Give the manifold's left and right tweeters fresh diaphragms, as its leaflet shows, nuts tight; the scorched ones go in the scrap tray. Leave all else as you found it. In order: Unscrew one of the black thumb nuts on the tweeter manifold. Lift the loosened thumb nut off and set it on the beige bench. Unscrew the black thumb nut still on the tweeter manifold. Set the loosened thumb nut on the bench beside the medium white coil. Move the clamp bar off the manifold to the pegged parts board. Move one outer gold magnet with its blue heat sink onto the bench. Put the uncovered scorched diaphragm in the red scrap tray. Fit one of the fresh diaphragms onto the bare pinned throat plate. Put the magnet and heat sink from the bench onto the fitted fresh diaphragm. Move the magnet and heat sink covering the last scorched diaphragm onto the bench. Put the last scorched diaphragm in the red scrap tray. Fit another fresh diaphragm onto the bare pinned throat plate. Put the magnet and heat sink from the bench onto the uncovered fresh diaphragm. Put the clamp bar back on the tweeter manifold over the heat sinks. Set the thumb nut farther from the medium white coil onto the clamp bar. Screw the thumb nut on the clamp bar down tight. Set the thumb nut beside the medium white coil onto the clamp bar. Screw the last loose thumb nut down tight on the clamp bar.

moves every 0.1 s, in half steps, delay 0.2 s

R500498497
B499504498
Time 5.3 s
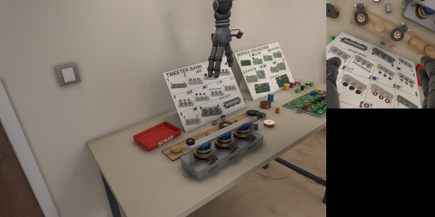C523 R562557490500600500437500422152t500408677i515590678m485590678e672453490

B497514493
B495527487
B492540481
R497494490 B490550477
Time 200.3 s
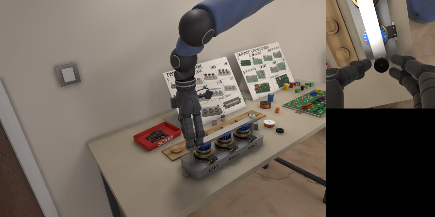C523 R511590398500600500540500408035t500470676i515528678m485528678e612465426

R499498496498398501500e499468464
R500498497501398502500
R499496496501398502500
R499496496498398501500
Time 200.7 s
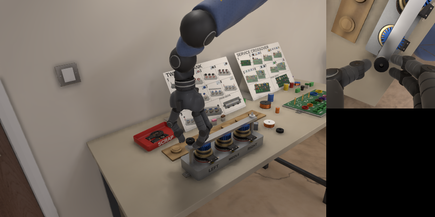C523 R511590398501600500592499462035t500470676i515528678m485528678e612457417

R500498497498396501500e495470459
R502498496500394500500
R501496494500394500500
R501496494498394501500
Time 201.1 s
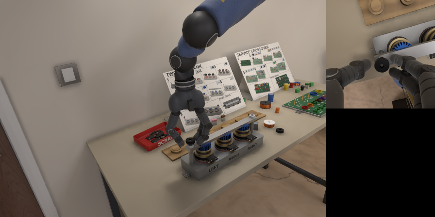C523 R511590398500600500595500530035t500470676i515528678m485528678e612451411

R502498496500392503500e495474452
R502498496500392503500
R502496496498394501500
R503498498500392500500e487484445
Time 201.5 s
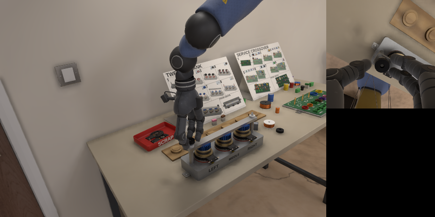C523 R511590397500600500543500590035t500470676i515528678m485528678e611444399

R502498499500402500500
R500498497500444500500
R500498497498482501500
R502498499
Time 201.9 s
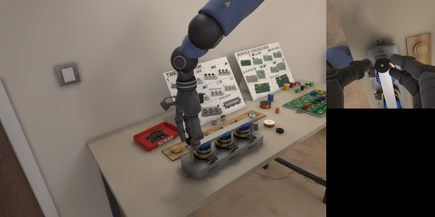C523 R512590397500600501461499592035t500470676i515528678m485528678e609439386

hold
hold
hold
hold
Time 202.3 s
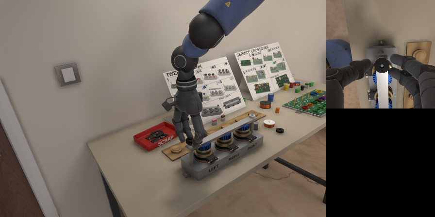C523 R512590397500600500458500591035t500470676i515528678m485528678e609439386

hold
R500496497t500504500i500496500m500495500
Rt500511500i500489500m500488500e497508512
Rt500511500m500488500e498512521
R500498497502502499500t500503499i500498499m500497499e498512524
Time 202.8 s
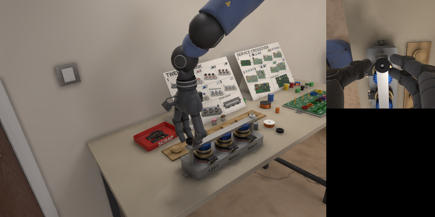C523 R512590397500600500458500591032t500472676i515526678m485526678e609439387

Rt500512494i500491496m500490495e498512524
R499500496500508500500t500526486i500480491m500479490e499516533
R499498496500540500500t500534481i500473488m500472487e504524549
R498496497500576500500
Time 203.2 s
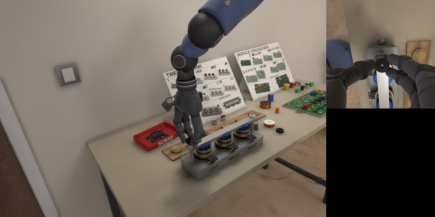C523 R512590397500600500460500592019t500479675i515521677m485521677e610441391

R499496498500596500500t500533482i500473488m500471487
R499496498502604499500
R499496498502606499500
R499496498500606500500
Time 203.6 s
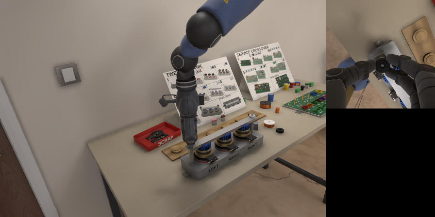C523 R511590397500600500527500596016t500481674i515520677m485520677e611447405

R500496497500606500500e498536546
R502496499500606500500
R502496499502604499500
R502496499500604497500
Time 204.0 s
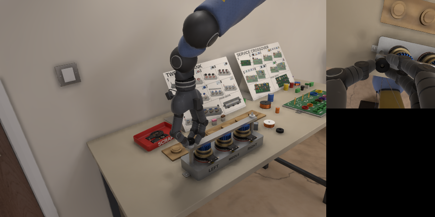C523 R511590398500600500589500547016t500480675i515520677m485519677e612455415

R502496496499602498500e495538538
R503496498500602500500
R505496496502602499500
R504496495502600499500
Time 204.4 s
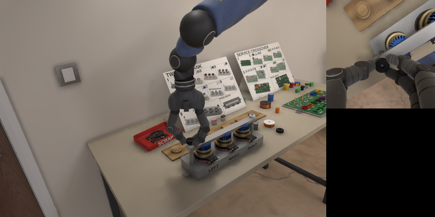C523 R511590398500600500595500470016t500480675i515519676m485519677e612463424

R504496495500600500500e495538528
R504496495500600500500
R503496493499592498500e494522512
R503496493499586498500
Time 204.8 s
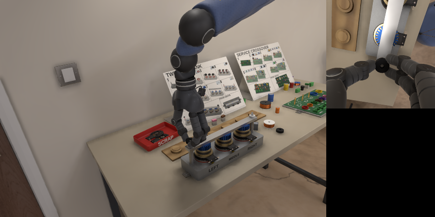C523 R511590399499600500556500417016t500480675i515519676m485519677e613469430

R503496493502586499500e493526515
R503496493502590499500
R503496493500594500500e493532517
R501496492500596500500
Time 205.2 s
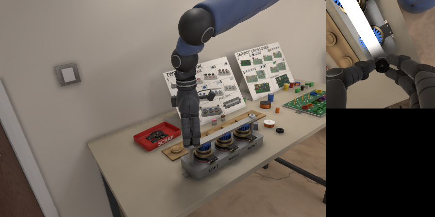C523 R512590399500600500482500402016t500480675i515519676m485519677e612475435

R500496493500596500500
R500496493499596498500e491532514
R500496493499596498500
R500496493502596499500
